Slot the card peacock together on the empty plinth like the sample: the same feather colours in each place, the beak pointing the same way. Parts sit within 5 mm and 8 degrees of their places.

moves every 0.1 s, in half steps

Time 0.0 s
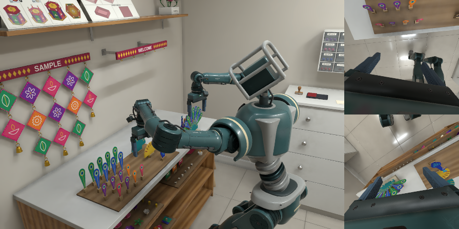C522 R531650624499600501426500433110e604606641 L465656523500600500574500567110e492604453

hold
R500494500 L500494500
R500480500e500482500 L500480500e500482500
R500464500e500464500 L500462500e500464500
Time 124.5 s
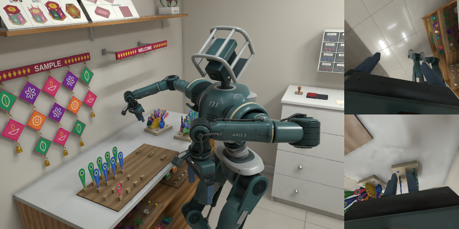C522 R439685681526592531424500565024e498616675 L518642428499600500464500593110e593589428

R469500384485494510500
R477502382485494510500
R482502381485496510500
R487500382486496508500
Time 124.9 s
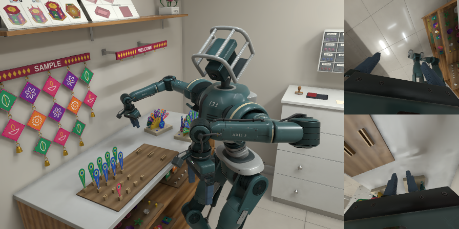C522 R434685656518596522421501562024e493616672 L518642428499600500464500593110e593589428

R493500383486496508500e472496484
R496500380486496508500e469494481
R499498380486496508500e467496478
R503500382488496507500e464498475
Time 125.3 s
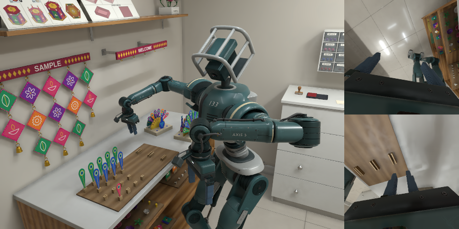C522 R433685634512598514420501559024e486616668 L518642428499600500464500593110e593589428

R504500384489496509500
R506500383489496509500
R506500380488496507500
R505500381488496507500
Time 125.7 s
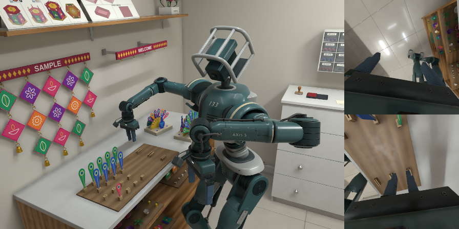C522 R434684606505600506417501556024e478616661 L518642428499600500464500593110e593589428

R505500381488496507500
R502498381488496507500
R502500381489496506500e453498438
R499500383491496508500
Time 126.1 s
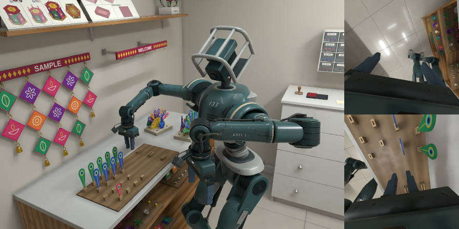C522 R435684581500600498416502554024e468617649 L518642428500600500464500593110e593589428

R497500382491496508500
R495500381489498506500
R495502381489498506500
R493502383491496508500
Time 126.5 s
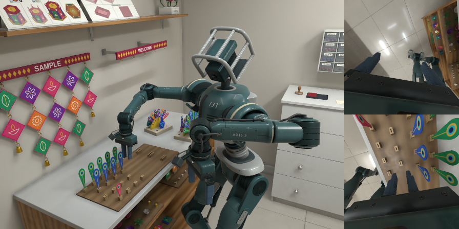C522 R434684556496600491415501552024e460618632 L518642428499600500464500593110e593590428

R491502384491496508500
R489502384491498505500
R486504383491498505500
R486504386492498506500
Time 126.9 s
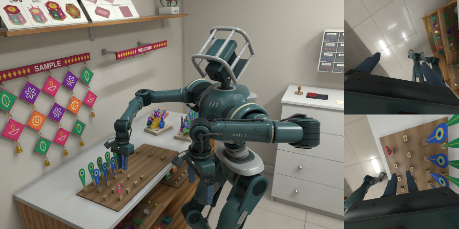C522 R432685531492599485413501550024e456621612 L518642428499600500464500593110e593590428

R486506399494498505500e500506408
R489516429495498504500e503504433
R493526462e504508463
R496522488e503512488
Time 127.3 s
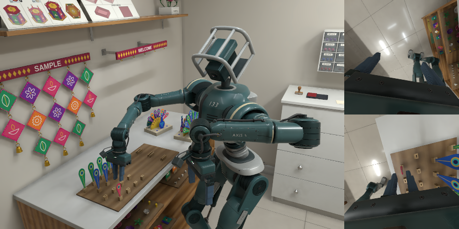C522 R430688515490598482413500549024e456622597 L518642428500600500464500593110e593589428

R497506497
hold
hold
hold
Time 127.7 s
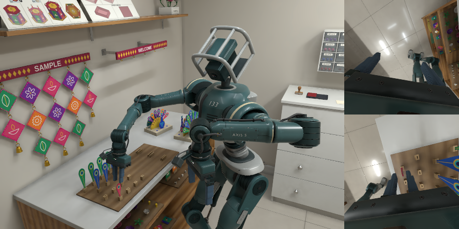C522 R430689515490598482413500549024e456623596 L518642428499600500464500593110e593589428

hold
R500516500498500501500
R502534499
R502542499
R502534499
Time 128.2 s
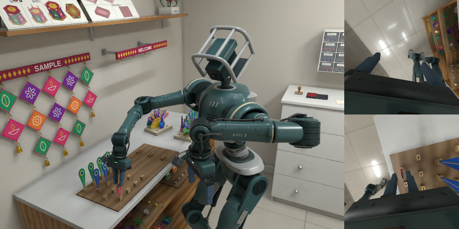C522 R430693515489598481413500549024e457626596 L518642428499600500464500593110e593589428

R500526500
R500518503
R500512500
R500506500
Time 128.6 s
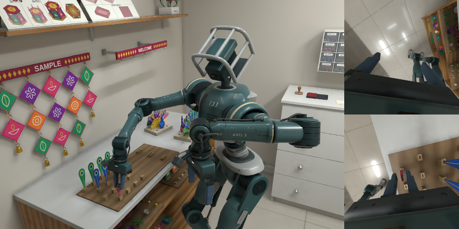C522 R430699515489598481413500549024e457628596 L518642428499600500464500593110e593589428

hold
hold
R500500500500500500476
hold
hold
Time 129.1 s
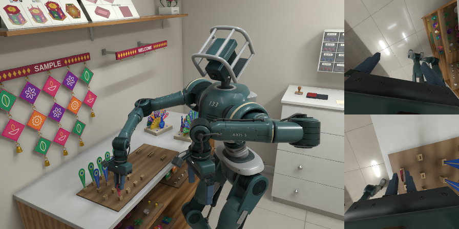C522 R430699515489598481413500549015e457628596 L518642428499600500464500593110e593589428

hold
hold
hold
hold
hold
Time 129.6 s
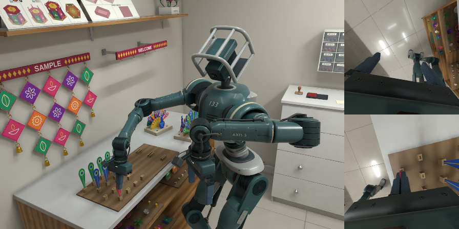C522 R430699515489598481413499549001e457628596 L518642428499600500464500593110e593589428

R500476500
R500450503
R501438514502500499500
R503446533506500498500
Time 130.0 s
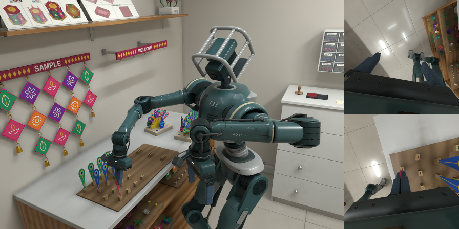C522 R430691516489598482413500549001e456624598 L518642428499600500464500593110e593589428

R504464566509502495500
R506480597512504490500
R510494615516504487500
R510496618516504487500
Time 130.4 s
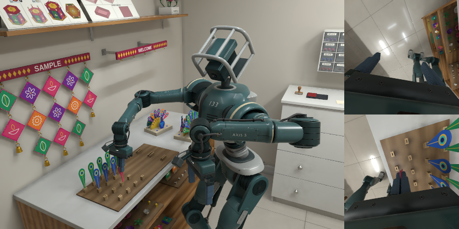C522 R431686534495599490414500551001e456620611 L518642428499600500464500593110e593589428

R511500619517504489500
R508500619517504489500
R508502619517504489500
R508504619514504489500
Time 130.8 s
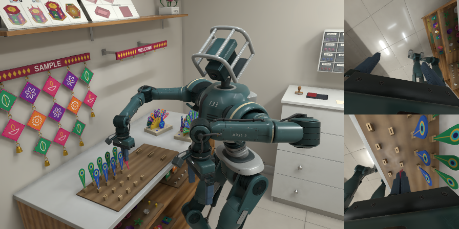C522 R433686559502600501415501553001e459618628 L518642428499600500464500593110e593589428

R510504618514504489500e525490570
R510504618515504490500e528488567
R509504616515504490500
R508506619516504487500
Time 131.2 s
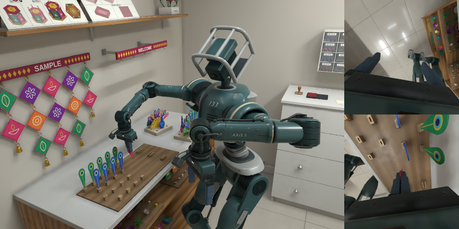C522 R435687583509599511417502556001e465617643 L518642428499600500464500593110e593589428

R508506619514504489500
R508508619515504490500
R510508618515502490500
R509506616514502489500
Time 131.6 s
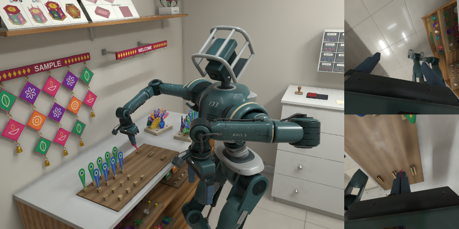C522 R437688608517596521419502558001e473617655 L518642428499600500464500593110e593589428

R509506616515504490500
R508506619515504490500
R510504618517504489500
R510504618517504489500
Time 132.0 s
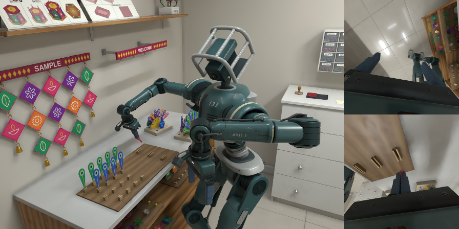C522 R439689633525592530421502561001e481617663 L518642428499600500464500593110e593589428

R509504616515504490500e526492526
R509502616514504489500e522494518
R509500616517504489500
R510500618517504489500
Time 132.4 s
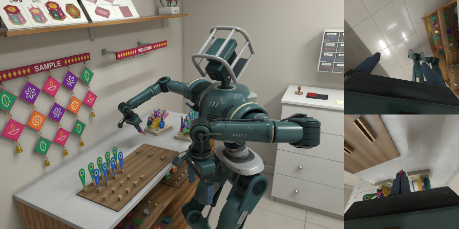C522 R441690658534586539423501564001e486617667 L518642428499600500464500593110e593589428

R510500618517504489500
R510498618518504488500
R510498612518504488500
R513498605517504489500
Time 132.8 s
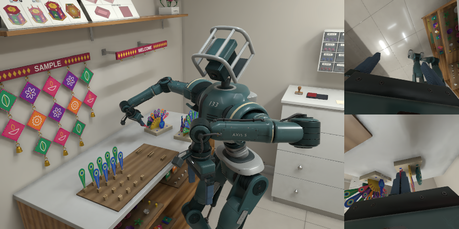C522 R443690682542577548425500566001e488618669 L518642428499600500464500593110e593589428

R515504580511502491500
R516512549
R510510522503500500500
hold
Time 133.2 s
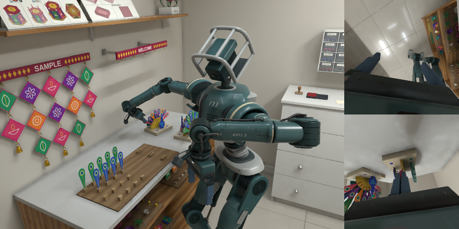C522 R446691695546573551426499567001e489619669 L518642428499600500464500593110e593589428

hold
hold
hold
R503502500
R504504502
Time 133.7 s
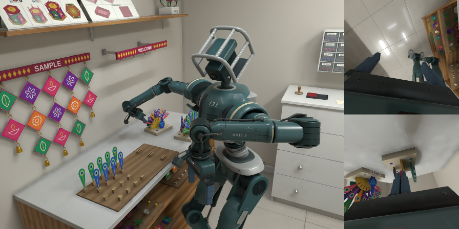C522 R446691695546573552426499567001e489619670 L518642428499600500464500593110e593589428

R505506506
R505506506
R508506507
R508506507
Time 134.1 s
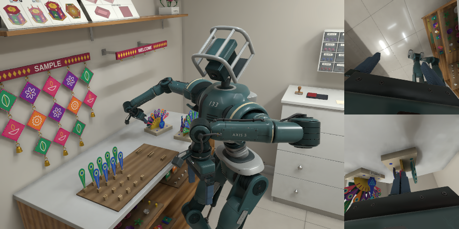C522 R447692696546573552426499567001e490619670 L518642428499600500464500593110e593589428

R506506508
R506506508
R506506508
R506506508
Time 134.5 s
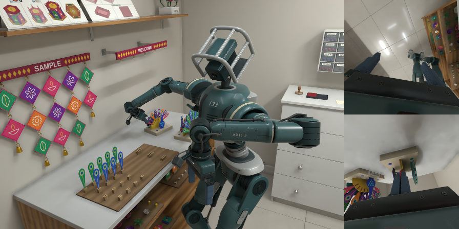C522 R449694698546573552426499567001e491619671 L518642428499600500464500593110e593589428

R506508508
R508508507
R507506505
R504504505
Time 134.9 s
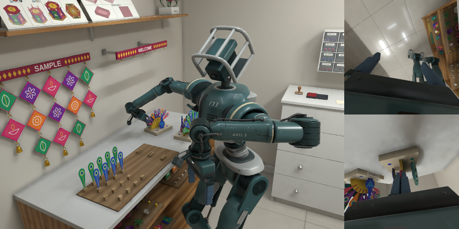C522 R450695699546573552426499567001e491619671 L518642428499600500464500593110e593589428

R503504503500500500523
R503502503
hold
hold
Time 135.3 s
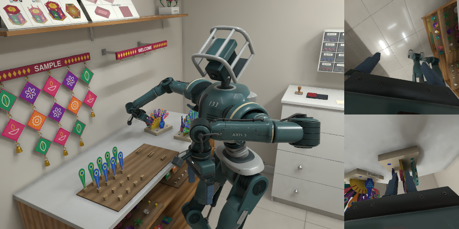C522 R450696700546572552426499567024e492619671 L518642428499600500464500593110e593589428

hold
hold
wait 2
R486488483
R470478465
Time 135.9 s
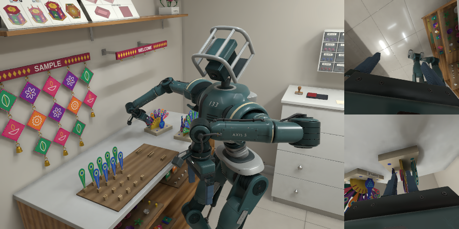C522 R450695699546572552426499567024e491619671 L518642428499600500464500593110e593589428

R450480440495496504500
R440488422492494506500
R437492409488494507500e457492468
R439494405488494507500e460494466
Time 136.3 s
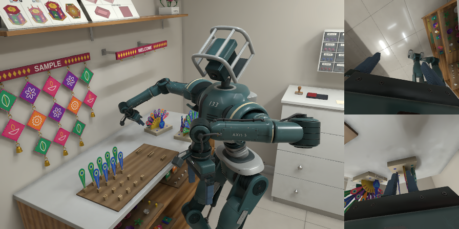C522 R438691683541577549424500565024e484619666 L518642428499600500464500593110e593589428

R444494401488494510500e465494469
R453494399488494510500
R459488397485494510500
R463486396485492510500
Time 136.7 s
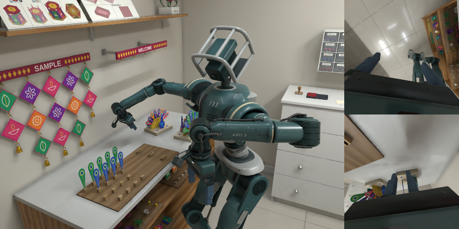C522 R428690662534584543421500561024e477618660 L518642428499600500464500593110e593589428

R469484394485492510500
R475482392488494510500
R481478393486494508500
R483476393486494508500
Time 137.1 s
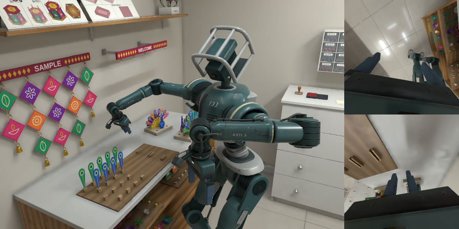C522 R423686643526589537418500558024e473616654 L518642428499600500464500593110e593589428

R485476392486494508500
R485476392488492510500
R485478392488492510500
R483478393486494508500e472488456 Le500500500
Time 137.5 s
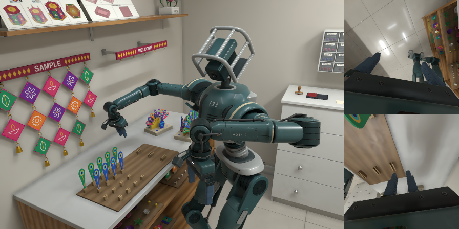C522 R419681617517594529415500553024e468615648 L518642428499600500464500593110e593589428

R481478393488496507500
R477478395489496506500
R477484401489496506500
R478490412492496506500
